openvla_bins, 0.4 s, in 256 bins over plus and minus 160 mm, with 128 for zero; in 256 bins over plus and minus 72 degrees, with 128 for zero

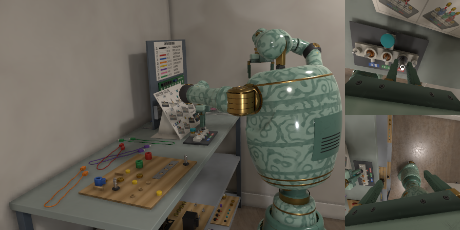R 489 -219 1664, 6 97 23, 100 -5 -6, 110. L 175 54 1728, 7 97 24, 36 -25 90, 23. Base. Camera 537, -6 -97 -23

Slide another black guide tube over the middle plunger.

128 128 128 128 128 128 255 120 104 112 128 128 128 53 128 128 128
